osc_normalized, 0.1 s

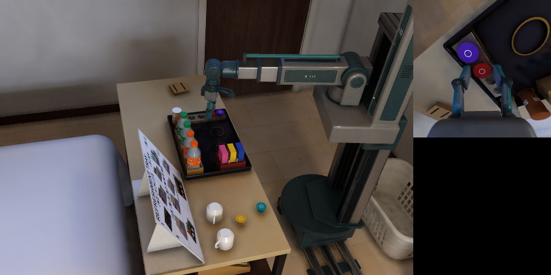R 637 -9 45, 0 0 -100, 28 96 0, 48. Base. Camera 703 1532 1225, -3 -75 -66, -100 0 4

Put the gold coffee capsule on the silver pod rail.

[0.000, 0.000, 0.056, 0.000, 0.000, 0.000, -0.11, 0.000, 0.000, 0.000]
